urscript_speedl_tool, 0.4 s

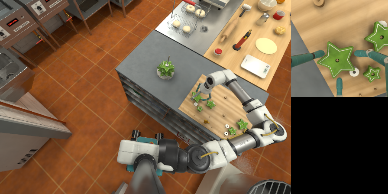R 410 984 382, 0 100 0, -3 0 -100, 82, tips 0 -48 199, 41 24 200, -41 24 199. Base. Camera 1024, -1 93 36, 100 1 0

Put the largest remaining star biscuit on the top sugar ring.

speedl(in_tool([0.000, 0.002, 0.013, 0.00, 0.00, 0.00]), a=5)
rq_move(137)
set_thumb([0.000, 0.004, 0.000])
set_index([-0.004, -0.001, 0.000])
set_middle([0.003, -0.001, 0.000])
set_base([0.000, 0.000, 0.000])
